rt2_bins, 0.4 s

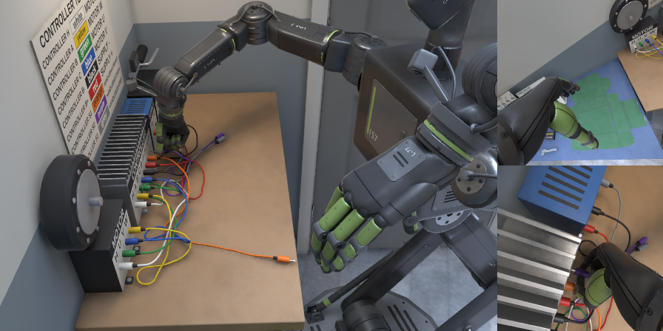R 541 -335 901, 39 41 -82, -33 -77 -54, 0, tips 16 36 104, 18 56 108, 7 45 63, -10 43 56, -22 42 51. L 330 333 1232, 0 0 -100, -100 0 0, 96, tips 15 12 123, 21 -106 124, 4 -106 125, -13 -107 122, -28 -104 102. Base. Camera 548 653 1634, -19 -76 -63, -97 26 -2

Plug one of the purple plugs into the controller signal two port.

0 132 128 128 128 128 128 255 128 128 128 128 128 128 128 128 128 128 128 128 128 128 128 128 128 128 128 128 128 0 128 128 128 128 128 128 128 128 128 128 128 128 128 128 128 128 128 128
